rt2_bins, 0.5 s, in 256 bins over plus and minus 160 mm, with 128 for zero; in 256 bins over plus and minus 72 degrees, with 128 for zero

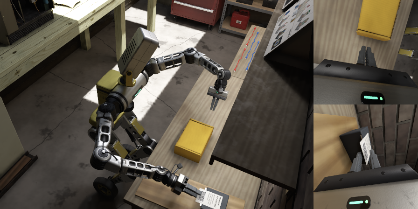R 641 -367 89, 98 6 -21, 21 1 98, 24. L 530 158 156, 0 -42 -91, -100 -1 0, 4. Base. Camera 713 -1107 1347, -28 66 -70, 90 44 5

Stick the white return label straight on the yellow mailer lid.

0 128 128 128 128 128 128 255 128 128 128 128 128 128 239 128 128 128
